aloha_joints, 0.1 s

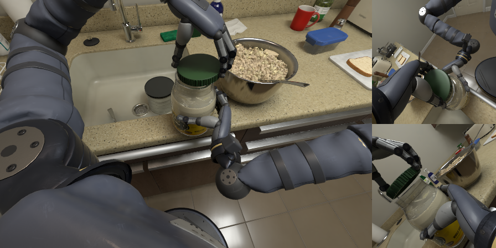R joints 95 -1 -124 126 -18 -88 -159, 385 184 1009, 20 97 -10, 98 -19 12, 96, tips 16 -21 119, 21 111 121, 4 109 123, -13 106 122, -28 104 102. L joints 87 63 -50 121 -65 85 173, 384 185 1123, -1 0 -100, -31 95 0, 92, tips 15 9 124, 21 -97 125, 4 -99 125, -12 -95 122, -28 -92 108. Torso joints 645. Camera 109 39 1346, 48 32 -82, 55 -83 0
[1.516, 1.101, -0.878, 2.114, -1.131, 1.489, 3.018, 0.96, 0.015, 0.009, 0.124, 0.021, -0.097, 0.125, 0.004, -0.099, 0.125, -0.012, -0.095, 0.122, -0.028, -0.092, 0.108, 1.654, -0.010, -2.160, 2.192, -0.310, -1.530, -2.774, 1.00, 0.016, -0.021, 0.119, 0.021, 0.111, 0.121, 0.004, 0.109, 0.123, -0.013, 0.106, 0.122, -0.028, 0.104, 0.102, 0.645]

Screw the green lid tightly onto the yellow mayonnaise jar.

[1.514, 1.100, -0.879, 2.111, -1.132, 1.489, 3.015, 0.80, 0.015, -0.024, 0.127, 0.018, -0.078, 0.126, 0.005, -0.087, 0.125, -0.010, -0.091, 0.122, -0.028, -0.092, 0.108, 1.654, -0.009, -2.156, 2.186, -0.302, -1.523, -2.771, 1.00, 0.014, -0.002, 0.123, 0.020, 0.091, 0.126, 0.004, 0.101, 0.124, -0.013, 0.096, 0.124, -0.028, 0.104, 0.102, 0.645]
